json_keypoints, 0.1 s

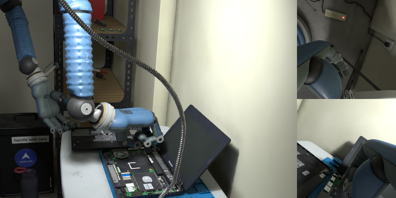R 754 -246 717, 42 9 -90, 88 19 43, 0, tips 37 71 129, 32 77 198, 11 70 120, -18 65 107. L 526 137 684, 68 -72 -17, 12 -12 98, 46, tips 26 -39 198, 37 -111 200, 7 -110 199, -22 -112 194. Camera 430 -1390 1310, 25 91 -33, 97 -24 7
{"right": {"points": [702.8, -257.2, 824.7, 744.9, -247.8, 712.3, 762.5, -243.9, 721.0], "thumb": [37.1, 70.7, 128.5], "index": [31.7, 76.7, 198.3], "middle": [10.5, 70.3, 119.9], "ring": [-18.3, 64.6, 106.8]}, "left": {"points": [445.0, 222.8, 705.2, 530.1, 132.8, 717.0, 522.1, 140.9, 652.0], "thumb": [26.2, -38.8, 198.1], "index": [36.8, -110.9, 199.8], "middle": [7.3, -110.3, 199.2], "ring": [-21.8, -111.6, 193.6]}}

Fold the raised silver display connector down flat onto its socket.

{"right": {"points": [699.5, -246.8, 838.8, 739.5, -236.8, 725.7, 757.1, -232.5, 734.1], "thumb": [37.1, 70.6, 129.1], "index": [31.7, 74.7, 197.4], "middle": [10.6, 70.2, 120.1], "ring": [-18.3, 64.6, 106.6]}, "left": {"points": [445.6, 222.7, 704.9, 530.7, 132.7, 716.4, 522.8, 140.8, 651.8], "thumb": [25.9, -39.3, 197.7], "index": [36.8, -111.1, 199.9], "middle": [7.3, -110.9, 199.3]}}
